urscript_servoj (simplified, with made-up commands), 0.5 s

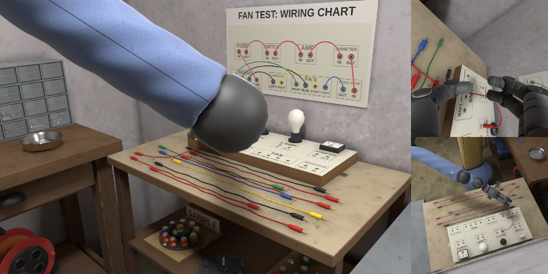R joints 37 45 -61 96 -12 -11 84, 899 -115 136, 68 61 -41, 59 -12 80, 28, tips 0 -26 159, 15 24 161, -15 25 161. Torso joints 915. Base. Camera -95 -907 496, 75 58 -32, 60 -80 -4
servoj([0.6516, 0.7871, -1.0614, 1.6753, -0.2167, -0.1923, 1.4748])
rq_move(208)
set_thumb([0.000, -0.026, 0.159])
set_index([0.015, 0.024, 0.161])
set_middle([-0.015, 0.025, 0.161])
set_torso([0.915])
set_base([0.000, 0.000, 0.0000])

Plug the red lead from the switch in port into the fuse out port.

servoj([0.8811, 0.7725, -1.2620, 1.6362, -0.4859, -0.0547, 1.0358])
set_middle([-0.015, 0.026, 0.161])
set_torso([0.914])
set_base([0.000, 0.000, 0.0002])
